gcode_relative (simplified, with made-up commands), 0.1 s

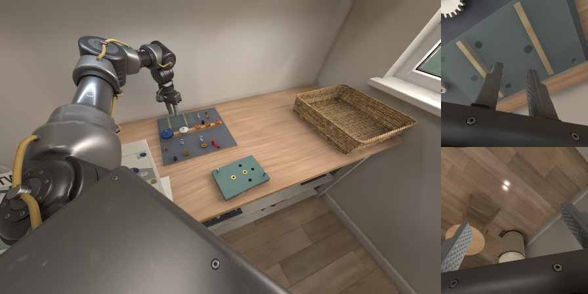R 402 -339 1071, -1 0 -100, 96 29 0, 110. L 533 624 910, 0 0 -100, -19 98 0, 30. Base. Head 33 49. Camera 115 43 1392, 55 36 -75, 55 -83 0

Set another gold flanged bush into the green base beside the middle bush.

M100 (base) 0.0 0.0 -0.5
